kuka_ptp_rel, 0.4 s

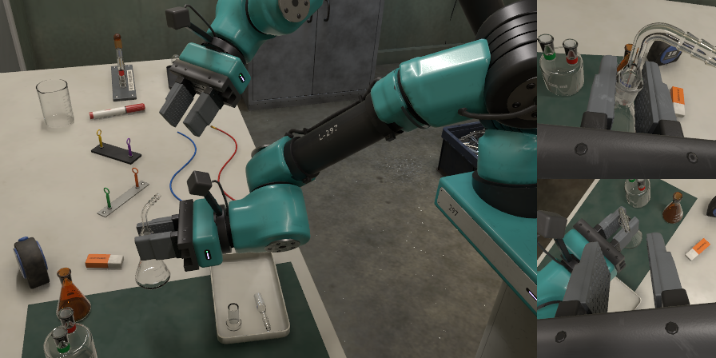R joints -20 31 90 5 14 151, 743 -62 300, 66 49 -57, 60 -80 1, 34. L joints -21 52 91 17 -42 149, 819 8 152, 97 -21 -13, -22 -98 0, 19. Camera 851 633 691, -26 -77 -58, -95 31 2

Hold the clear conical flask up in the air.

R: PTP_REL {A1 -1.05, A2 10.23, A3 -12.57, A4 -3.80, A5 10.11, A6 2.02}
L: PTP_REL {A1 1.14, A2 -1.37, A3 1.79, A4 -9.95, A5 2.51, A6 6.48}
L: GRIP(0.0)
